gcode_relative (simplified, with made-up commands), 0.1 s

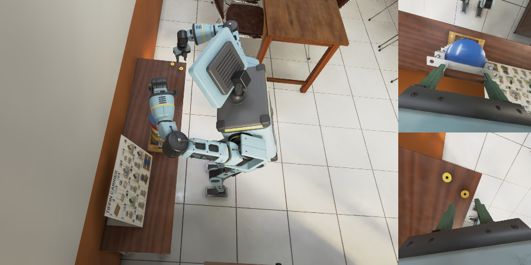R 392 -577 103, 0 0 -100, -87 -50 0, 46. L 474 -9 330, 0 0 -100, 0 100 0, 88. Base. Camera 354 791 1586, -7 -47 -88, -99 -4 10

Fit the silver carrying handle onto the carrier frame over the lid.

T2 G91 G1 X-0.7 Y0.3 Z-4.7 A-0.5 B0.2 C0.0 S79.6
